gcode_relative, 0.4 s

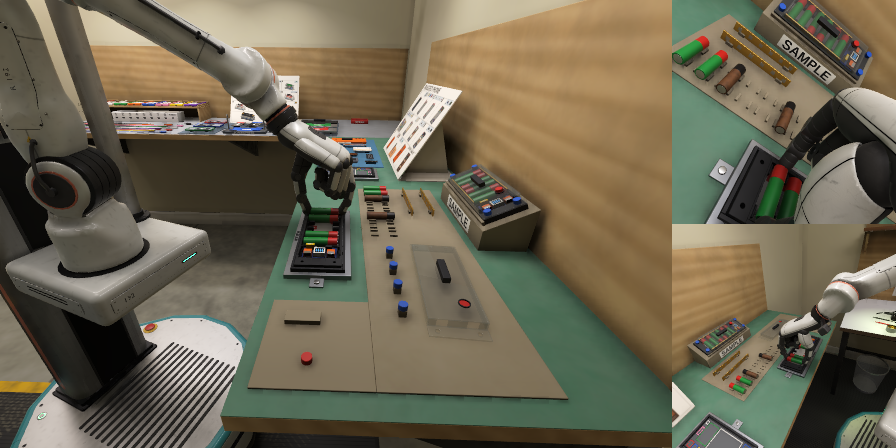R 498 231 862, 0 0 -100, 94 34 0, 38, tips 21 25 176, 21 105 178, 9 64 89, -14 60 79, -31 60 72. Base. Camera 749 -343 1143, -32 83 -46, 93 37 1

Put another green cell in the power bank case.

G91 G1 X0.0 Y0.0 Z0.0 A0.0 B0.0 C0.0 S36.8
M100 (thumb) -1.5 -15.6 2.1
M100 (index) -2.2 15.5 2.3
